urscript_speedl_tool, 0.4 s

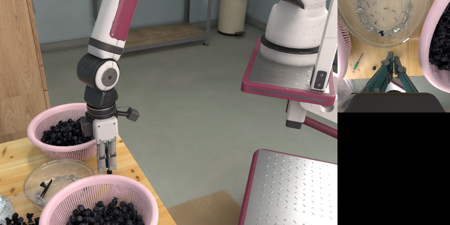R -144 564 682, -1 100 0, -38 0 93, 1. Camera 608, 1 52 85, 100 -2 0

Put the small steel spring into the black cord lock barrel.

speedl(in_tool([0.005, 0.007, 0.003, 0.00, 0.00, 0.00]), a=5)
rq_move(255)
